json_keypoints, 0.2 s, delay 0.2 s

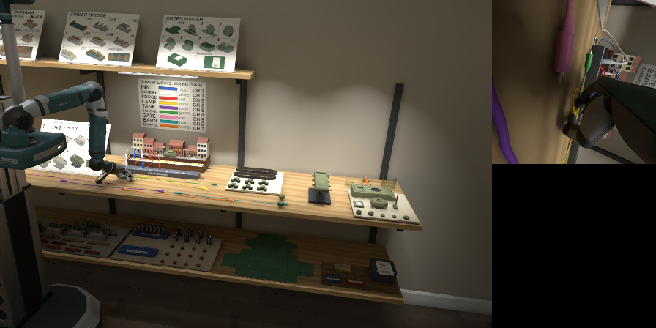R 349 417 3, 78 20 -60, -27 96 -3, 1, tips 18 34 106, 19 57 107, 7 43 67. Base. Camera 1208 -1369 822, -13 93 -35, 99 15 4
{"arm": {"points": [255.4, 393.6, 74.8, 351.6, 407.0, 3.5, 345.8, 427.6, 2.8], "thumb": [17.7, 34.0, 106.1], "index": [18.9, 57.4, 107.0], "middle": [6.6, 43.4, 66.9]}, "base": [0.0, 0.0, 0.000]}

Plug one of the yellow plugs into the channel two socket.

{"arm": {"points": [256.0, 394.0, 77.8, 351.9, 407.7, 6.3, 346.5, 426.9, 5.5], "thumb": [18.7, 43.0, 102.1], "index": [20.0, 48.9, 103.0], "middle": [6.6, 44.5, 63.4]}, "base": [-0.1, 0.0, 0.000]}
